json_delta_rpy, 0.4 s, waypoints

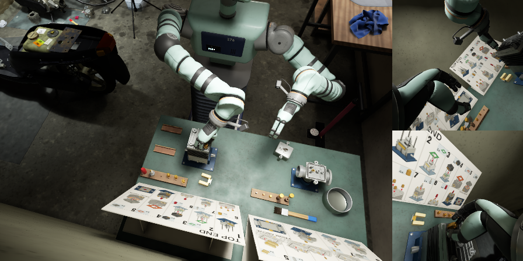R 596 37 204, 0 -1 -100, 75 -66 1, 22, tips 13 22 104, 20 56 105, 5 56 105. L 508 261 241, 41 -13 -90, -86 26 -43, 37, tips 12 -14 105, 17 -64 105, 4 -64 106. Base. Camera 933 93 969, -45 -12 -89, -24 97 -1

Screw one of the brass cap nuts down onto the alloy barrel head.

{"right": {"position": {"x": -1.1, "y": 0.1, "z": 0.8}, "rotation": {"roll": 0.7, "pitch": 0.0, "yaw": 51.4}, "thumb": {"thumb_x": -0.2, "thumb_y": 0.4, "thumb_z": 0.0}, "index": {"index_x": -0.1, "index_y": -0.1, "index_z": 0.0}, "middle": {"middle_x": 0.0, "middle_y": 0.1, "middle_z": 0.0}}, "left": {"position": {"x": -0.1, "y": -1.1, "z": 0.3}, "rotation": {"roll": 0.1, "pitch": 0.0, "yaw": 0.0}, "thumb": {"thumb_x": -0.2, "thumb_y": 0.0, "thumb_z": 0.0}, "index": {"index_x": 0.0, "index_y": -0.1, "index_z": 0.0}, "middle": {"middle_x": 0.0, "middle_y": -0.1, "middle_z": 0.0}}}
